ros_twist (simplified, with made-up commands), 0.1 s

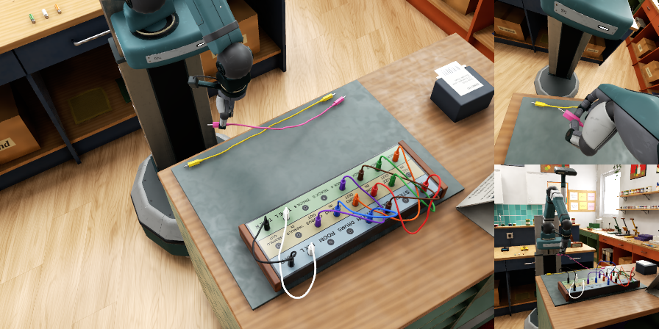R 440 53 167, 33 -34 -88, -81 37 -45, 1, tips 18 35 106, 18 56 108, 7 45 64. Base. Camera 1245 -135 1147, -56 16 -81, 38 92 -7

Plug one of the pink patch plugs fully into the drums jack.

twist: {linear: {x: 0.108, y: 0.096, z: 0.041}, angular: {x: 0.22, y: -1.00, z: -0.96}}
gripper: {position: 0.000}
thumb: {thumb_x: 0.000, thumb_y: 0.000, thumb_z: 0.000}
index: {index_x: 0.000, index_y: 0.000, index_z: 0.000}
middle: {middle_x: 0.000, middle_y: 0.000, middle_z: 0.000}
cmd_vel: {linear: {x: 0.000, y: 0.000}, angular: {z: 0.00}}
